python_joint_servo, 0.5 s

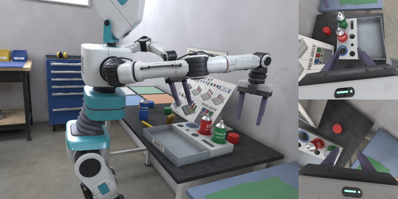R joints 104 36 -102 41 -80 96 -23, 603 -411 165, 0 0 -100, 45 -89 0, 75. L joints 109 11 -101 99 -82 50 14, 431 -140 165, 17 -50 -85, -96 -28 -3, 74. Torso joints 358. Base. Camera -149 -1114 489, 35 89 -28, 94 -35 8
right.servo_j([1.812, 0.635, -1.788, 0.710, -1.393, 1.671, -0.400])
right.gripper.move(0.075)
left.servo_j([1.899, 0.198, -1.759, 1.735, -1.428, 0.869, 0.251])
left.gripper.move(0.074)
torso.move(0.358)
base.move(0.000, 0.000, 0.000)

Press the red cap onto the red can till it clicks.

right.servo_j([1.772, 0.536, -1.780, 0.683, -1.384, 1.641, -0.250])
right.gripper.move(0.078)
left.servo_j([1.959, 0.442, -1.714, 1.970, -1.252, 1.029, 0.004])
